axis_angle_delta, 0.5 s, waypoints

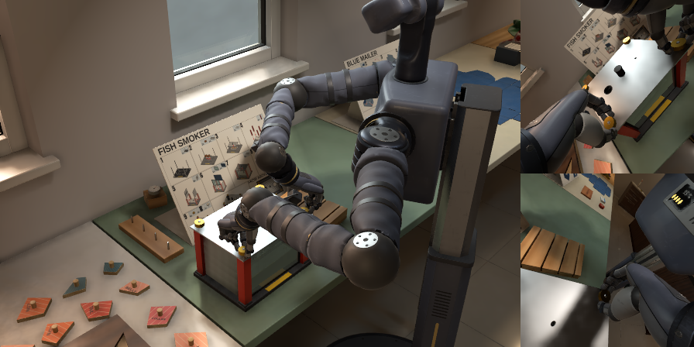R 265 110 184, 0 -1 -100, -67 -75 0, 21, tips 15 29 125, 24 64 125, 7 65 126, -10 40 66, -22 39 59. L 351 310 184, 0 0 -100, -76 65 0, 20, tips 15 -28 125, 24 -62 126, 6 -63 126, -10 -40 66, -21 -39 60. Base. Camera -74 1307 1062, 30 -79 -53, -94 -35 -1

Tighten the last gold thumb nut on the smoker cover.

right position: 0.1 0.0 -0.1; rotation: 0.00 0.00 -1.00 51.0; gripper: 0.3; thumb: 0.2 1.5 -0.4; index: -0.1 -0.6 -0.2; middle: -0.1 -0.8 -0.3; ring: 0.0 0.0 -0.5; little: 0.1 0.0 -0.4
left position: 0.1 0.1 -0.1; rotation: 0.01 0.00 -1.00 51.4; gripper: 0.3; thumb: 0.1 -1.5 -0.5; index: -0.1 0.7 -0.3; middle: 0.0 0.6 -0.4; ring: 0.0 0.0 -0.6; little: 0.1 -0.1 -0.5
base: 0.0 0.0 0.0
